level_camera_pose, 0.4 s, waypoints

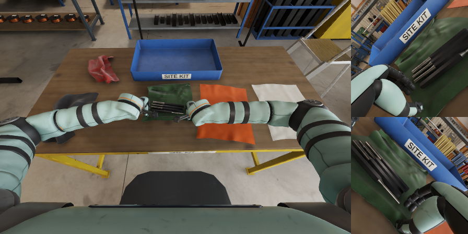R 59 541 338, -8 100 2, 1 -2 100, 26, tips 13 20 105, 18 59 106, 3 59 105. L -131 523 348, 3 100 2, 1 2 -100, 24, tips 13 -21 104, 17 -58 105, 3 -58 105. Base. Head 0 55. Camera 557, 0 86 52, 100 0 0
R515635334492600502501498600026t500500500i500500500m500500500 L467631337503600502501502400024t500500500i500500500m500500500 B500500500 E500500

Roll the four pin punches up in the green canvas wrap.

R515635335492600502501498600026 L467633334503600501501501400025
